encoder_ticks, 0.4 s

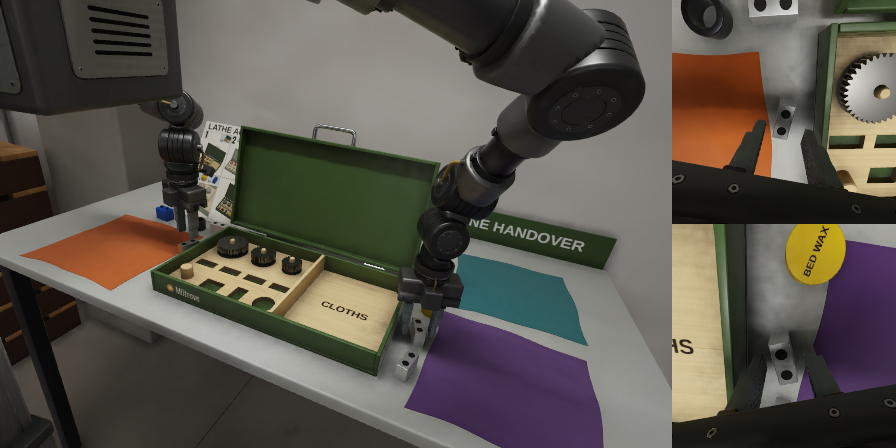R joints 48 68 -102 91 -39 -15 98, 317 -523 27, 0 0 -100, 15 -99 0, 42. L joints 64 6 -105 80 -69 -22 139, 439 51 67, 0 0 -100, -41 -91 0, 41. Torso joints 945. Base. Camera -266 -445 491, 89 16 -42, 22 -97 10
2593,2827,892,3083,1608,1879,3166,42,2779,2111,858,2957,1268,1794,3631,41,945,0,0,2048

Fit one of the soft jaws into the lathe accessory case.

2594,2827,893,3083,1608,1879,3167,42,2768,2107,852,2934,1284,1792,3612,41,945,0,0,2048
